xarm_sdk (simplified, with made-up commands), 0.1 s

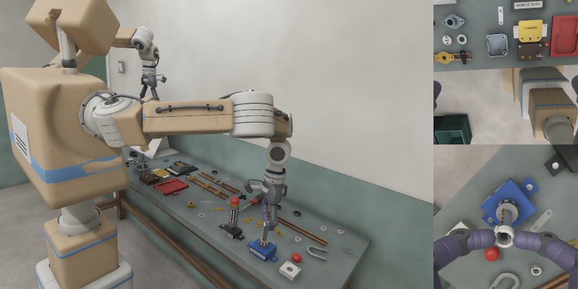R 369 -496 99, -5 -3 -100, 68 73 -5, 14, tips 0 -17 130, 0 14 130. L 400 204 327, 0 0 -100, 0 -100 0, 126, tips 0 75 146, 0 -74 147. Base. Camera -239 -834 569, 69 65 -32, 70 -71 7
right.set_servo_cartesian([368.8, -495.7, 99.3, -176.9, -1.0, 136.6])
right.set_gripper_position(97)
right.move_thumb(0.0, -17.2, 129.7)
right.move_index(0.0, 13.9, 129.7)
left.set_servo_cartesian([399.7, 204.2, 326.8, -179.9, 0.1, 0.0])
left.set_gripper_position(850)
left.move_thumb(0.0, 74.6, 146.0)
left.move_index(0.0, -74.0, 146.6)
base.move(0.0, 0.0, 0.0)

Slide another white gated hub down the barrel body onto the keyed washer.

right.set_servo_cartesian([368.2, -495.4, 88.5, -176.9, -1.0, 136.7])
right.set_gripper_position(3)
right.move_thumb(0.0, -14.5, 128.4)
right.move_index(0.0, 9.7, 128.0)
left.set_servo_cartesian([399.9, 204.3, 326.7, -180.0, 0.1, 0.0])
base.move(0.0, -0.2, 0.0)
